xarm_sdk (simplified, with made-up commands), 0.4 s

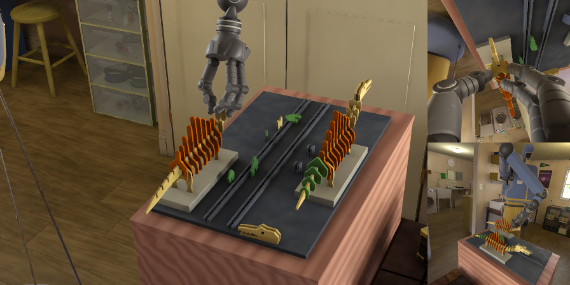R 642 -182 142, -30 -42 -86, 50 -83 23, 17, tips 0 -21 176, 15 24 179, -15 14 176. Base. Camera 284 -1552 927, 20 82 -53, 96 -27 -5
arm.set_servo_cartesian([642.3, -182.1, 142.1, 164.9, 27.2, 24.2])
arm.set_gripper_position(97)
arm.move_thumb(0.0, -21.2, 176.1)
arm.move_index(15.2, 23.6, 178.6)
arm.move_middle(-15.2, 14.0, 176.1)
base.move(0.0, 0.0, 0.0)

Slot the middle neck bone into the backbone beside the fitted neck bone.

arm.set_servo_cartesian([642.2, -183.3, 136.8, 165.8, 25.3, 24.5])
arm.set_gripper_position(14)
arm.move_thumb(0.0, -14.7, 174.2)
arm.move_index(15.2, 12.7, 175.3)
arm.move_middle(-15.2, 13.9, 176.1)
